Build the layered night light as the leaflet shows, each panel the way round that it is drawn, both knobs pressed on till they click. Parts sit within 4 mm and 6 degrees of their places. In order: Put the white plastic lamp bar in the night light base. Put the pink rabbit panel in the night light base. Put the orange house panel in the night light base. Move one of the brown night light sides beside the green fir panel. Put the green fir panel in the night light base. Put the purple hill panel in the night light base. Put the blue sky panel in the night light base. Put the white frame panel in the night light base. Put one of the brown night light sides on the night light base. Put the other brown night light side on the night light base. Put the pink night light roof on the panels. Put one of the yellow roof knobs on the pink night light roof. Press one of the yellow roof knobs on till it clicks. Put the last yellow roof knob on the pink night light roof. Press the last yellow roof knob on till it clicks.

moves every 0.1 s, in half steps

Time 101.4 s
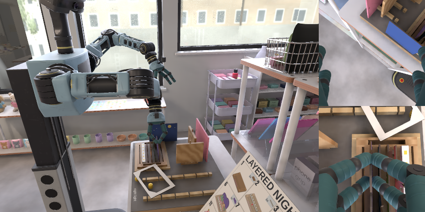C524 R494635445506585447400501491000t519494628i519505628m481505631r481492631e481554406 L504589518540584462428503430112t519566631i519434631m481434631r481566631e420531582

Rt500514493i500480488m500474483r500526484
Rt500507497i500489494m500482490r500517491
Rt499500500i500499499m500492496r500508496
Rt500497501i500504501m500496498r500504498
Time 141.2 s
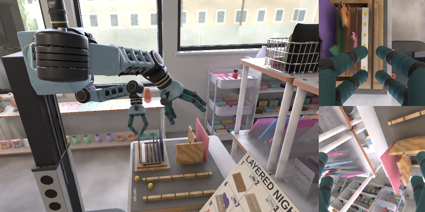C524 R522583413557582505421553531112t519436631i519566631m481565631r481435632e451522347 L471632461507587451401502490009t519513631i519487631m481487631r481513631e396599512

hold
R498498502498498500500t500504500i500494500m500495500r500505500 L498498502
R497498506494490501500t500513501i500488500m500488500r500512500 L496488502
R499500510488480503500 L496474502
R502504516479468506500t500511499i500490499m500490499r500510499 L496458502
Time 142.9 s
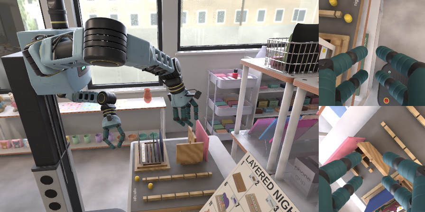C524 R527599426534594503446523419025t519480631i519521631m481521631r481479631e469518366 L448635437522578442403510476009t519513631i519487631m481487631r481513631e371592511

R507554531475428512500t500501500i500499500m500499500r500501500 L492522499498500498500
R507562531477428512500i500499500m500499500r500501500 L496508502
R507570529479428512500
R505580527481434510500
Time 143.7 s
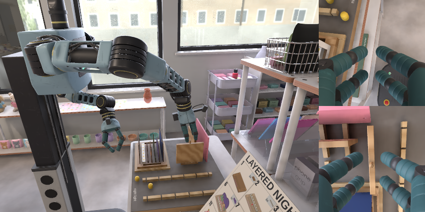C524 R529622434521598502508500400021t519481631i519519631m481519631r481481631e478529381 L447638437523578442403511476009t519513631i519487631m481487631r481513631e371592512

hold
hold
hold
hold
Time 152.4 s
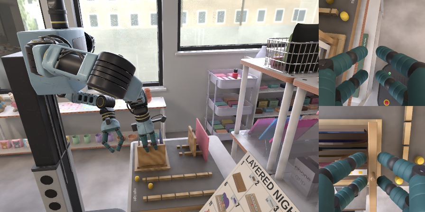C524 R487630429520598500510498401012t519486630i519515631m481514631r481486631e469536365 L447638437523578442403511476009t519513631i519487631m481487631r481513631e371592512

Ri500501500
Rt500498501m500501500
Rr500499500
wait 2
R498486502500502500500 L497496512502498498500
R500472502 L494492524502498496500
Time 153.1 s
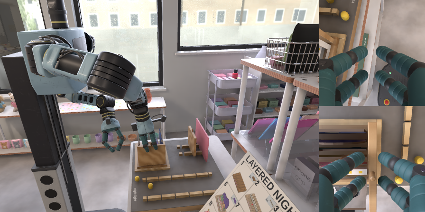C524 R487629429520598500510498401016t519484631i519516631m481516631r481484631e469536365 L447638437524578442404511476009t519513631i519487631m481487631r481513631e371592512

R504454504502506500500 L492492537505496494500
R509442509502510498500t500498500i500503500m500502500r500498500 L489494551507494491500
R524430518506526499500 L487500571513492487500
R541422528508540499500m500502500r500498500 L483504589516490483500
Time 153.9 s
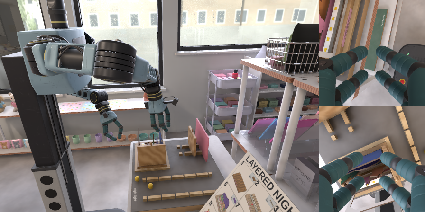C524 R500611437521598500469507405021t519482631i519519631m481518631r481482631e472529368 L443639463540580456409529470009t519513631i519487631m481487631r481513631e358584528

R581490552518578498500 L486530579515492487500
R582502550520578498500 L489530551511494491500
R582512548520578496500 L493522527
R580520548520576496500
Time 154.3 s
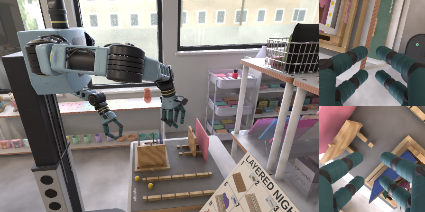C524 R516611446522598501427517433021t519482631i519519631m481518631r481482631e476532377 L442644474547580463412537469009t519513631i519487631m481487631r481513631e354579533

R580528550520576496500
R580538550520576496500
R576548547518572496500
R568554541516566498500
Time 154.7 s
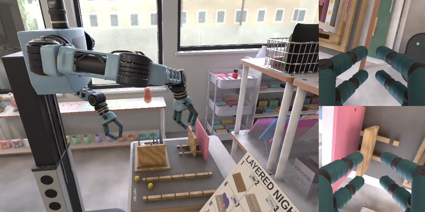C524 R530617454523597502407523472021t519482631i519519631m481518631r481482631e479539389 L442644474547581464412537469009t519513631i519487631m481487631r481513631e354579533

R549554531512548497500
R532550519508532497500
R515534509504516496500
hold
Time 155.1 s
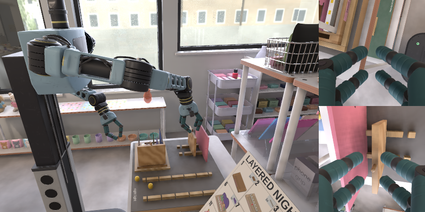C524 R536625458524597502403524491021t519482631i519519631m481518631r481482631e479545398 L442644474547581464412537469009t519513631i519487631m481487631r481513631e354579533

hold
hold
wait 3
R498498498 L498500498
hold
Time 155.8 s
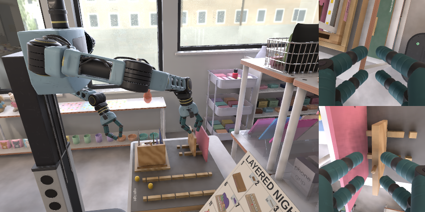C524 R536625458525597502404525491021t519482631i519519631m481518631r481482631e479546399 L442644474547581464412537469009t519513631i519487631m481487631r481513631e354579533

hold
hold
hold
R498508500
R498518500
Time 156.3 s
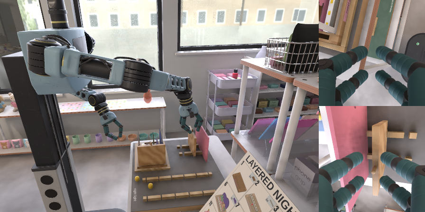C524 R536625458525597502404525491021t519482631i519519631m481518631r481482631e479546398 L442645474547581464412537469009t519513631i519487631m481487631r481513631e354579533

R498526502
R498530502
R498530502
R498526500500500502500t500504500i500496500m500496500r500504500
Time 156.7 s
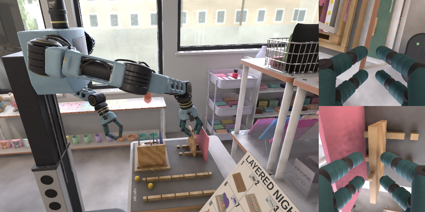C524 R536629458524597502404525491021t519482631i519519631m481518631r481482631e479548400 L442644474547581464412537469009t519513631i519487631m481487631r481513631e354579533

R500518500499500512500t500508498i500490497m500489497r500510497
R500508500498500520500t500503500i500496500m500497500r500503500
R500502500498500518500t500508497i500489496m500488496r500512496
Rt500498500i500502501m500502501r500498501
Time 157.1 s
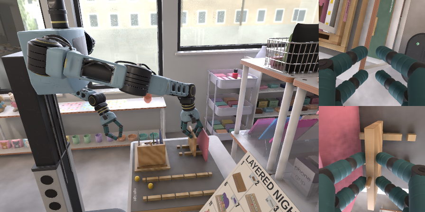C524 R536632458518598502402518491010t519487631i519513630m481513630r481487630e478550405 L442644474547581464412537469009t519513631i519487631m481487631r481513631e354579533

Rm500503501
Rt500497501i500504502m500504501
Ri500502501r500498501
Rt500503500i500496500m500495500r500504500
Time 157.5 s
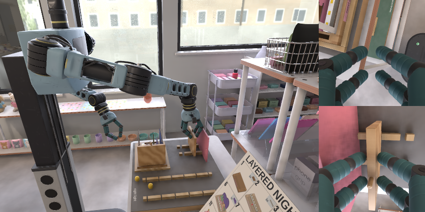C524 R536632458515599501402515490014t519485631i519515631m481515631r481486631e478551406 L442644474547581464412537469009t519513631i519487631m481487631r481513631e354579533

Rt500504500i500495500m500495500
Rt500504500i500495500m500495500r500505500
Rt500500501i500499500m500499500r500501500
Rt500509496i500485493m500484493r500516493
Rt500519489i500471482m500470481r500530482
R498498500t500526483i500463472m500462471r500538471
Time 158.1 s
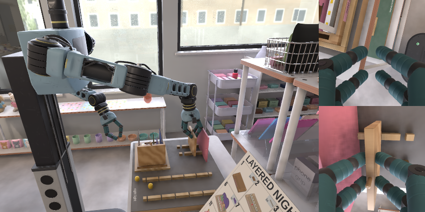C524 R536633458515599501402515490005t519489630i519510630m481510631r481489631e478551406 L442645474547581464412537469009t519513631i519487631m481487631r481513631e354579533

R498490500t500524485i500464473m500463472r500537472
R498478500i500465474m500464473
R498466500
R498456500
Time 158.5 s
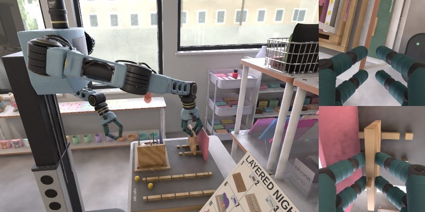C524 R536630458515599501402515490003t519490630i519509630m481509630r481490631e478549405 L442644474547581464412537469009t519513631i519487631m481487631r481513631e354579533

R498454500
R498456498
R498468500
hold
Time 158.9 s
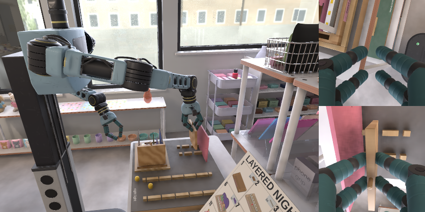C524 R536623458515599501402515490003t519490629i519510630m481510630r481490630e479546402 L442645474547581464412537469009t519513631i519487631m481487631r481513631e354579533

hold
R498496498
hold
hold
R494486499500498500500
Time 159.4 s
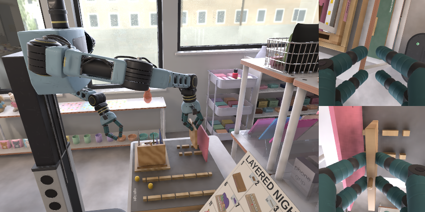C524 R536622458515599501402515490003t519490629i519510630m481510630r481490630e479545402 L442645474547581464412537469009t519513631i519487631m481487631r481513631e354579533

R492472501500494500500
R482458502500488500500
R471448505502478502500e505466472
R453438510502460502500
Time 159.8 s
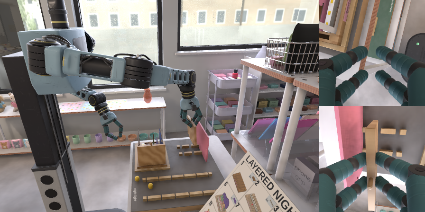C524 R534617458515599502402515485003t519490629i519510630m481510630r481490630e480542399 L442645474547581464412537469009t519513631i519487631m481487631r481513631e354579533

R436432514500444504500
R422432517500430504500
R414436520499424506500
R410444521499420506500
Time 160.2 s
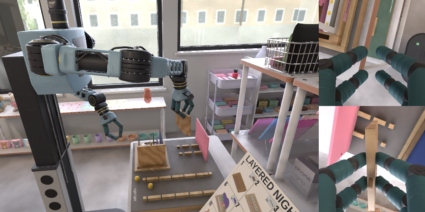C524 R523606461512599507413514452003t519490629i519510630m481510630r481490630e480536392 L442645474547581464412537469009t519513631i519487631m481487631r481513631e354579533

R410452521497420506500
R407460523497418506500
R407466523497418506500
R407474525497418506500
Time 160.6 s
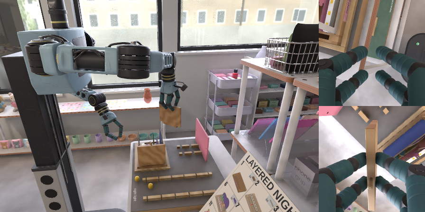C524 R508599465505599510444511418003t519490629i519510630m481510630r481490630e480532389 L442645474547581464412537469009t519513631i519487631m481487631r481513631e354579533

R407480527497418506500t500522487r500536473
R407492527498420504500
R409504525498422504500
R422520521498434504500
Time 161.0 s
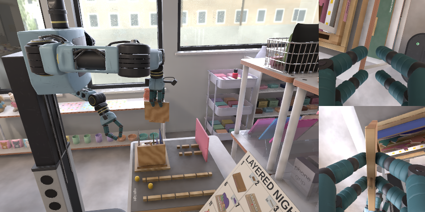C524 R493598470499600509486509401003t519490629i519509630m481510630r481490630e480532390 L442644474547581464412537469009t519513631i519487631m481487631r481513631e354579533

R438538516498450502500
R461564510498468502500
R480588504
R492606501
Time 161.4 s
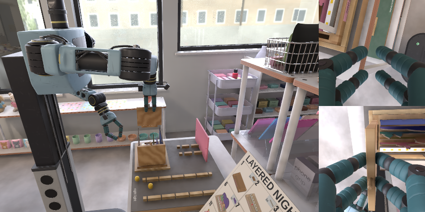C524 R485607472496600507508507401003t519490629i519509630m481510630r481490630e480536394 L442644474547581464412537469009t519513631i519487631m481487631r481513631e354579533

R494612497
R496598498
R496574498
R496544498
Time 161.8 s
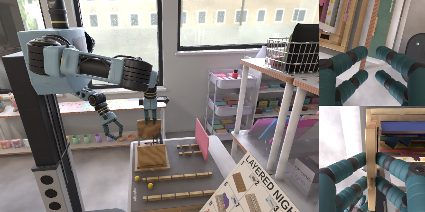C524 R485622472496600507509507401003t519490629i519509630m481510630r481490630e479545396 L442644474547581464412537469009t519513631i519487631m481487631r481513631e354579533

hold
hold
hold
hold
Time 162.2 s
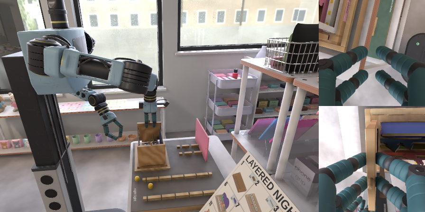C524 R485626472496600507509507401003t519490629i519509630m481510630r481490630e479546396 L442645474547581464412537469009t519513631i519487631m481487631r481513631e354579533

R496500498501500494500e502492500
R492502497501500488500e502490498
R488502497502500484500e502490498
R486504497502500484500
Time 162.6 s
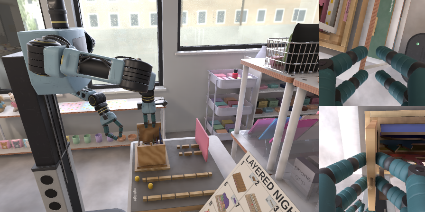C524 R484627472502600507509507401003t519490629i519509630m481510630r481490630e479545396 L442645474547581464412537469009t519513631i519487631m481487631r481513631e354579533

R490506497
R494508497
R494508499
R494506499t500522488m500463472
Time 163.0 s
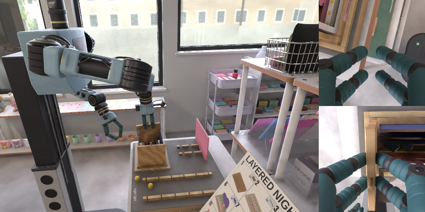C524 R483628471506600508510507401003t519490629i519509630m481510630r481490630e479545396 L442645474547581464412537469009t519513631i519487631m481487631r481513631e354579533

R498506500499500506500
R504508500499500510500
R508512501499500512500
R508514501499500510500
